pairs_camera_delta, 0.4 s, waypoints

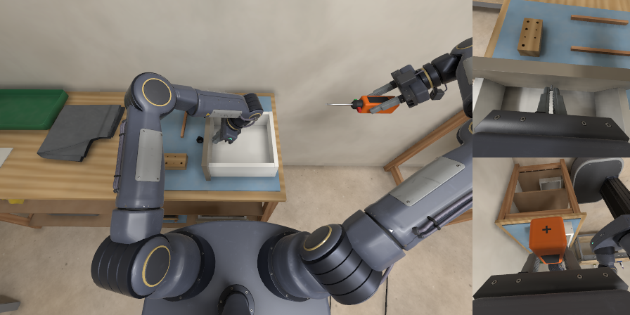R 427 -170 634, -69 36 63, -1 87 -50, 42. L -82 -72 809, -58 40 71, 1 -87 50, 6. Base. Head 0 60. Camera 745, 0 -50 -87

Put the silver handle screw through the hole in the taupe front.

R: position x=+0 y=+0 z=-1 grip=-10 | L: position x=-1 y=+0 z=+0 grip=+12 | base forward=+0 left=+0 turn_left=+0.0
